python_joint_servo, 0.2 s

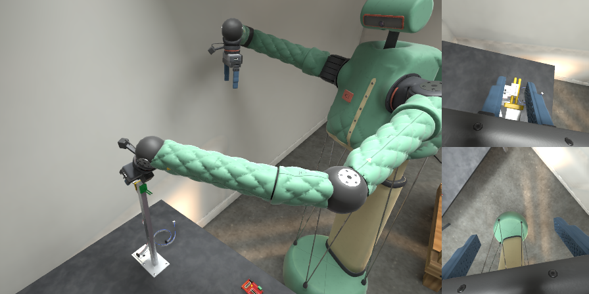R joints 110 54 -90 119 -73 98 -114, 647 -225 1421, 0 0 -100, 0 -100 0, 110. L joints 77 26 -70 61 90 -60 -28, 1091 94 1211, 36 -54 -77, -83 -55 0, 30. Torso joints 887. Camera 1009 829 1737, -25 -83 -50, -96 28 1
right.servo_j([1.912, 0.944, -1.568, 2.073, -1.267, 1.714, -1.988])
right.gripper.move(0.110)
left.servo_j([1.343, 0.445, -1.219, 1.065, 1.570, -1.043, -0.492])
left.gripper.move(0.030)
torso.move(0.887)

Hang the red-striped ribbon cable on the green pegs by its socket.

left.servo_j([1.343, 0.446, -1.221, 1.068, 1.564, -1.041, -0.480])
left.gripper.move(0.000)
